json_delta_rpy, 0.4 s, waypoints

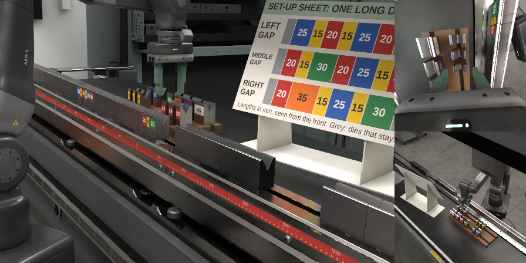R 484 -170 112, 0 0 -100, -90 44 0, 55. Base. Camera -598 -863 339, 84 47 -25, 50 -87 3

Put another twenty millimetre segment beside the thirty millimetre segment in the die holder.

{"arm": {"position": {"x": 0.1, "y": -1.2, "z": -66.1}, "rotation": {"roll": 0.0, "pitch": -0.2, "yaw": 0.0}}}
